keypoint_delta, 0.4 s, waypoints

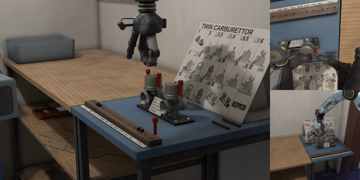R 36 283 1492, 0 100 1, -29 -1 96, 14, tips 0 -20 158, 30 124 157, 0 17 160, -30 118 163. Base. Camera 1232, -1 24 97, 100 3 0

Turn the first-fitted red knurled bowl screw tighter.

R496507507514499499490500497t500500500i500500500m500500500r500504497 B500500500
